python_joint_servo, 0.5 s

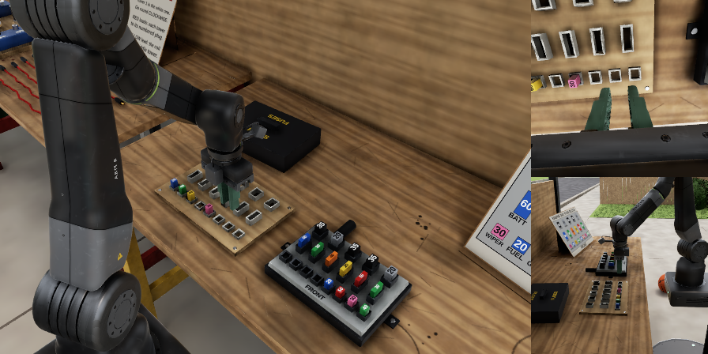R joints -24 24 107 -1 48 25, 424 88 101, 0 -1 -100, -1 -100 1, 20. Torso joints 449. Base. Camera -56 -493 795, 55 54 -64, 70 -72 -1
arm.servo_j([-0.415, 0.427, 1.873, -0.009, 0.840, 0.429])
arm.gripper.move(0.020)
torso.move(0.449)
base.move(0.000, 0.000, 0.000)

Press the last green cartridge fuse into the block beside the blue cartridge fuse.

arm.servo_j([-0.680, 0.510, 1.751, 0.000, 0.877, 0.687])
